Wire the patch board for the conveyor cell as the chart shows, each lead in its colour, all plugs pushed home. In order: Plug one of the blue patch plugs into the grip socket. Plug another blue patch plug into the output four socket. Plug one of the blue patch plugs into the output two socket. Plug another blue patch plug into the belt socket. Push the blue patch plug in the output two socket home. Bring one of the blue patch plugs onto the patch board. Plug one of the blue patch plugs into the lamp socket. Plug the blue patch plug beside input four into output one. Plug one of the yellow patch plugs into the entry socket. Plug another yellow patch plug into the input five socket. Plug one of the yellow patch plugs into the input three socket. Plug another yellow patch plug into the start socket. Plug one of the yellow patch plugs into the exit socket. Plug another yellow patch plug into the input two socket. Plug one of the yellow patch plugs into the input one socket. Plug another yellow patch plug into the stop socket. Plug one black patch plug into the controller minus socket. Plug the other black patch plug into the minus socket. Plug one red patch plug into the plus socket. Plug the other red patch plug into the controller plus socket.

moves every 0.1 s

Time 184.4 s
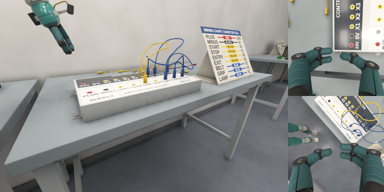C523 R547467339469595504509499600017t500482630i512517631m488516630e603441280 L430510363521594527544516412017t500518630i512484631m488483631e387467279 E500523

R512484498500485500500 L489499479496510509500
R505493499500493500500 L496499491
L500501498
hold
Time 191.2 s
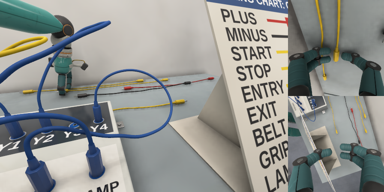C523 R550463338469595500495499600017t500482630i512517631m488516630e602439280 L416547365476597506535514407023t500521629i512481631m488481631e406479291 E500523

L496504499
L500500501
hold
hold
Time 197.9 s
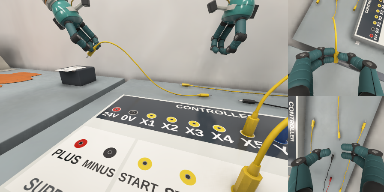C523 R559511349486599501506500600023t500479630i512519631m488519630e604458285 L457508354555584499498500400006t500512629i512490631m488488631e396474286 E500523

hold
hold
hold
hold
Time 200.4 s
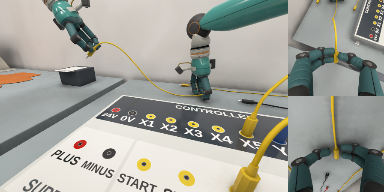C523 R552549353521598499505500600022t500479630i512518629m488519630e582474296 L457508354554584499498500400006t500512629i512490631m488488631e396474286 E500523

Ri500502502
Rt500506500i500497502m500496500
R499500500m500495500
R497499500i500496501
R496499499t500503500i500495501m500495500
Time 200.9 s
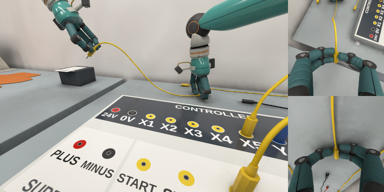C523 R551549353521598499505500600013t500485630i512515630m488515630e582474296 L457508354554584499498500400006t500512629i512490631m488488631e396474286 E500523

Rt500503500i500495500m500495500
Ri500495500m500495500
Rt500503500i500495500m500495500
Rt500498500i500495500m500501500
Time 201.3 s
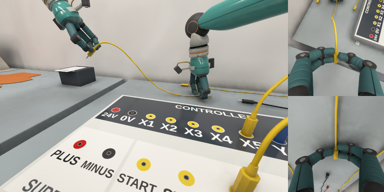C523 R551549353521598499505500600007t500487630i512510631m488511631e582474296 L457508354554584499498500400006t500512629i512490631m488488631e396474286 E500523

Rt500503497i500498498m500497498
Rt500512492i500491494m500490494
Rt500519488i500487491m500484491
Rt500519487i500486491m500483490
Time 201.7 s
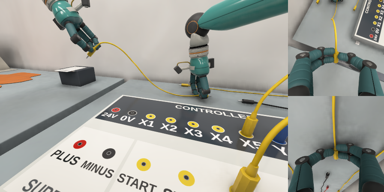C523 R551549353521598498505500600005t500487630i512508630m488512631e582474296 L457508354554584499498500400006t500512629i512490631m488488631e396474286 E500523

R500499500 L500500501500499500500
R500493501t500519486i500486492 L498500504500495499500
R499485501 L495500507500491498500
R496475500m500482490 L494501510500488497500
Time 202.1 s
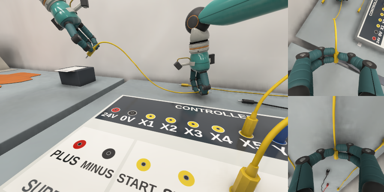C523 R550544353521598499505500600005t500487630i512508630m488512631e582472296 L456508356556583504507500400006t500512629i512490631m488488631e395474285 E500523

R494468499 L493501512501487497500
R487462499500502500500e494478502 L492501513501485496500
R480461498500504500500 L492500513501484496500
R472463496500507500500 L492501513501484496500
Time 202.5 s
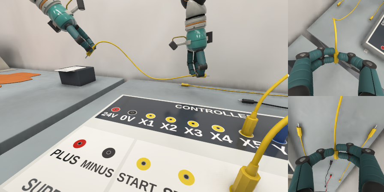C523 R543528353520598498509500600005t500487630i512508630m488512631e580463297 L453508362558579519530500405006t500512629i512490631m488488631e391476283 E500523

R467466494500511500500 L492500514501484497500
R464468494500512502500 L493501514501483497500
R464469494501512505500 L493501514502483497500
R467471493503511511500 L493501513502485497500
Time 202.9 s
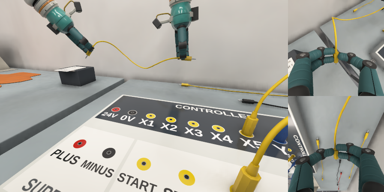C523 R527513350514599496527500596005t500487630i512508630m488512631e571457298 L449509369555576535553500415006t500512629i512490631m488488631e388477280 E500523

R469472493505511517500e512489496 L494500511502486497500
R471473494507511520500e520490494 L495501510502487497500
R471473494509510522500 L495501509502489498500
R470473493510510522500 L497501505501494499500
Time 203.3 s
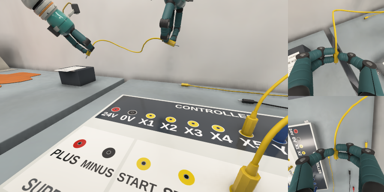C523 R513501347484598509543499591005t500487630i512508630m488512631e578454296 L447509373550573546567500426006t500512629i512490631m488488631e386477279 E500523

R470474493510510522500
R469474493511508523500
R468472493513505523500
R467471493514503523500
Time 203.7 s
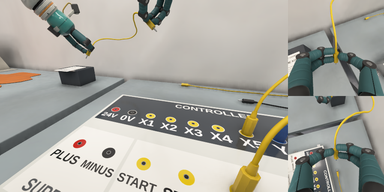C523 R498488344454584529552499585005t500487630i512508630m488512631e588454293 L447509373550573546568500426006t500512629i512490631m488488631e386477278 E500523

R466472493514501523500e515505494
R470475493512500521500
R476480495510500517500
R486489497506499510500
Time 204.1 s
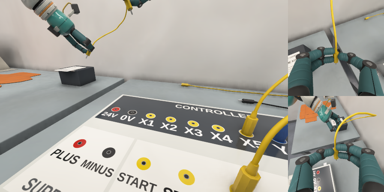C523 R485478342433562541553500585005t500487630i512508630m488512631e592457291 L447509373550573546568500426006t500512629i512490631m488488631e386477278 E500523

R495497499502499504500
hold
R500500500
hold
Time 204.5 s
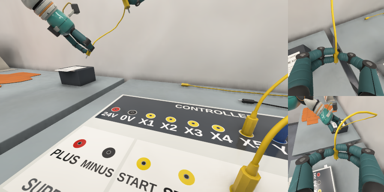C523 R485477342432560541552500585005t500487630i512508630m488512631e592458291 L447509373550573546567500426006t500512629i512490631m488488631e386477278 E500523

hold
hold
L501500500
hold
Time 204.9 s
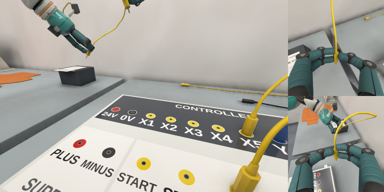C523 R485477342432560541552500585005t500487630i512508630m488512631e592458291 L447509373550573546568500426006t500512629i512490631m488488631e386477279 E500523

hold
hold
B499500498
B497503494
B493507489
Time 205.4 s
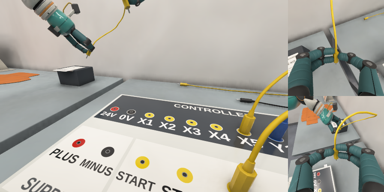C523 R485478342432560541552501585005t500487630i512508630m488512631e592458292 L447509373550573546567500426006t500512629i512490631m488488631e386477278 E500523

B489511483
L498499499 B486515476
B483518470
B480521466
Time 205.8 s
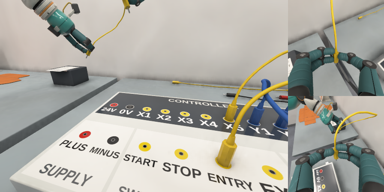C523 R485478342432560541552500585005t500487630i512508630m488512631e592458294 L447509373550573546567500426006t500512629i512490631m488488631e386477278 E500523

B478524461
B475527456
B473530452
B471532448
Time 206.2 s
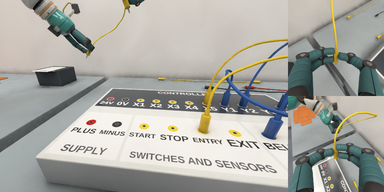C523 R485477342432560541552500585005t500487630i512508630m488512631e592458295 L447509373550573546567500426006t500512629i512490631m488488631e386477278 E500523

B469534444
B467537442
B466538440
B465539438
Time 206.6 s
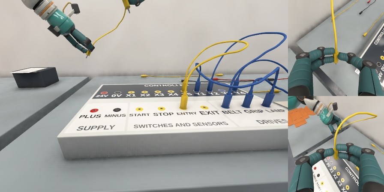C523 R485477342432560541552500585005t500487630i512508630m488512631e592458296 L447509373550573546567500426006t500512629i512490631m488488631e386477278 E500523

B465540437
B464540436
B464540436
L500500500 B465540437
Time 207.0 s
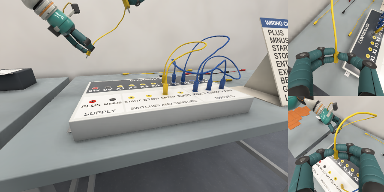C523 R485477342432560541552500585005t500487630i512508630m488512631e592458296 L447509373550573546567500426006t500512629i512490631m488488631e386477278 E500523

B466539438
B466537440
B467536442
B469534445
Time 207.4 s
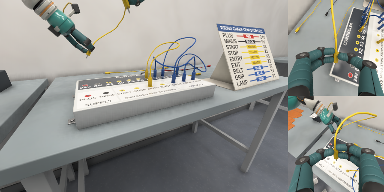C523 R485477342432560541552500585005t500487630i512508630m488512631e592458295 L447509373550573546567500426006t500512629i512490631m488488631e386477278 E500523

B471532448
B473530452
B475527456
B478524461
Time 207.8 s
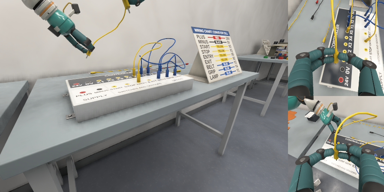C523 R485477342432560541552500585005t500487630i512508630m488512631e593458294 L447509373550573546567500426006t500512629i512490631m488488631e386477278 E500523

B481521466
B483518471
B486514477
B490510483
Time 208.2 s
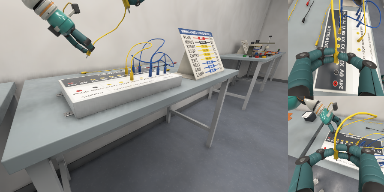C523 R485477342432560541552500585005t500487630i512508630m488512631e593458293 L447509373550573546567500426006t500512629i512490631m488488631e386477279 E500523

B494506489
B497503494
hold
hold
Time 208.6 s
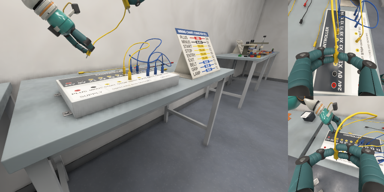C523 R485478342432560541552500585005t500487630i512508630m488512631e592458291 L447509373550573546568500426006t500512629i512490631m488488631e386477279 E500523

R502506498 L503502502504500496500
R504513495 L505505503509500491500
R506517494 L506508504512501488500
R507518494 L507508505514501486500
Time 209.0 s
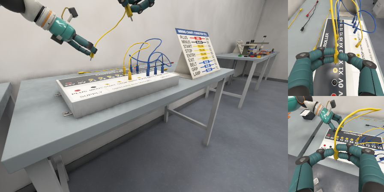C523 R487483340432560541552500585005t500487630i512508630m488512631e595460290 L450511375560558555567501426006t500512629i512490631m488488631e384483275 E500523

R507521493 L509509506515500485500
R507522493 L508509506515500485500
R508522493 L508509506515500485500
R508522492 L508510507514500485500
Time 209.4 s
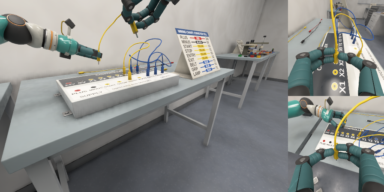C523 R490493337432560541552500585005t500487630i512508630m488512631e599465288 L454514378570530565567502426006t500512629i512490631m488488631e384499270 E500523

R507521492 L509513508512500488500
R507519494e510506494 L509515509509499492500
R506517495 L509515509505499495500
R505515495 L508514507
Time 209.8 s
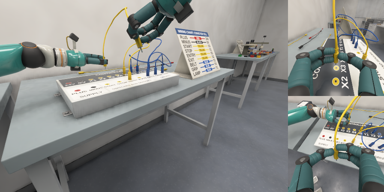C523 R493501334432560541552500585005t500487630i512508630m488512631e603469286 L458520382573514567568503426006t500512629i512490631m488488631e394514270 E500523

R503509497 L505509504
hold
hold
hold
hold
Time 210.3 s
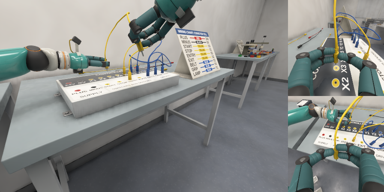C523 R494503333432560541552500585005t500487630i512508630m488512631e604470285 L459521383573514567568503426006t500512629i512490631m488488631e397516270 E500523

L500506499498500498500
L499512499497500496500
L501512501497500497500
L503509503
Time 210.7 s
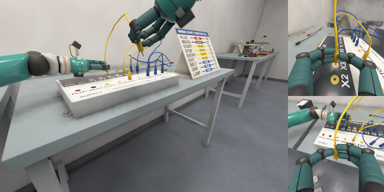C523 R494503333432560541552500585005t500487630i512508630m488512631e604470285 L459525383573514567568498426006t500512629i512490631m488488631e398518270 E500523

L503506502
L501504501
L500502500
L500501499
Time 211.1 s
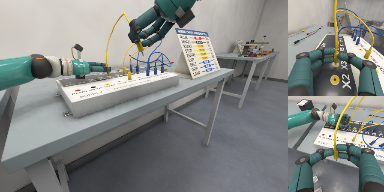C523 R494502333432560541552500585005t500487630i512508630m488512631e604470285 L460527383573514567568498426006t500512629i512490631m488488631e400519270 E500523

hold
L499501500
hold
hold
hold
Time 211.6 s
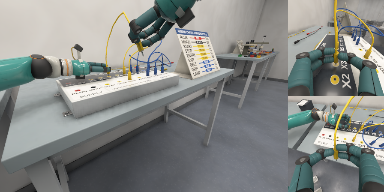C523 R494503333432560541552500585005t500487630i512508630m488512631e604470285 L459527383573514567568498426006t500512629i512490631m488488631e400519270 E500523

L500503500
L500505500
L500507500
L500508500
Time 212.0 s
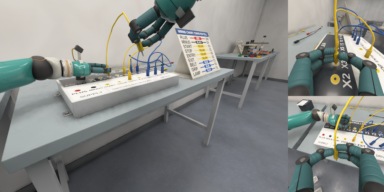C523 R494502333432560541552500585005t500487630i512508630m488512631e604470286 L460528384573514567568498426006t500512629i512490631m488488631e401519270 E500523

L500510499
L500511500
L500512500
R500500501 L499514499
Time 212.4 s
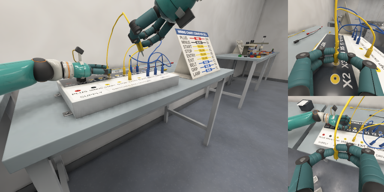C523 R494503333432560541552500585005t500487630i512508630m488512631e604470286 L460529384573513567568498426006t500512629i512490631m488488631e402520271 E500523

L499516499
hold
L500501500499500500500
R500501502
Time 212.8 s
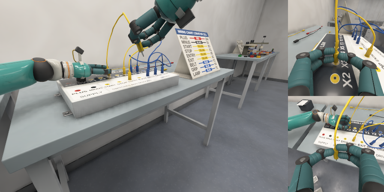C523 R494503333432560541552500585005t500487630i512508630m488512631e604470286 L460529384573514567568498426006t500512629i512490631m488489631e402520270 E500523

L499501501500500500500
L499501500
hold
R499500500
L499505499500500499500
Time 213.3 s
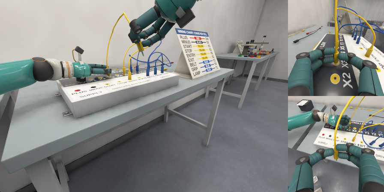C523 R494502333432560541552500585005t500487630i512508630m488512631e604470285 L460529384573514567568498426006t500512629i512490631m488489631e402520270 E500523

L498512498502500497500
L498517498504500497500
L499517498504500502500
L500516498501500506500
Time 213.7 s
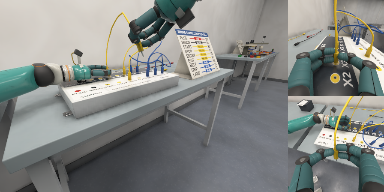C523 R493503333432560541552500585005t500487630i512508630m488512631e604470286 L460529384574507567567502426006t500512629i512490631m488489631e405523270 E500523

L501516499498500508500
L501515500495500507500
L501512501492500504500
L500511501491499501500
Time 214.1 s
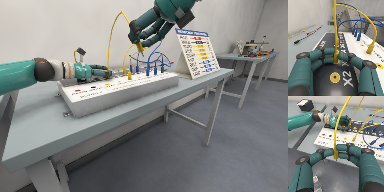C523 R493503333432560541552500585005t500487630i512508630m488512631e604470286 L460531384572517567567504426006t500512629i512490631m488489631e401519271 E500523

L499511502491499498500
L498511502493500495500
L497511501496500493500
L497511500499500492500
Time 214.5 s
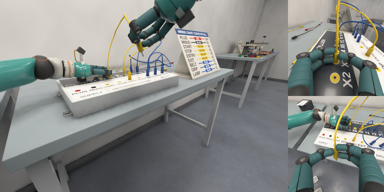C523 R493503333432560541552500585005t500487630i512508630m488512631e604470286 L460531384573518566567494426006t500512629i512491631m488488631e401519272 E500523

L496512499502500493500
L497512499503499497500
L499513499502499503500
L500513499501500506500
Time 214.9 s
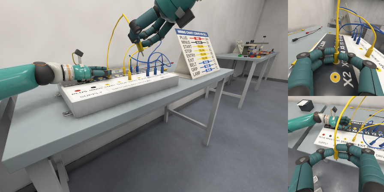C523 R493502333432560541552500585005t500487630i512508630m488512631e604470286 L460531384574511567567495426006t500512629i512490631m488489631e404522271 E500523

L499513499
hold
hold
L499507499t500489493i500509495m500510495
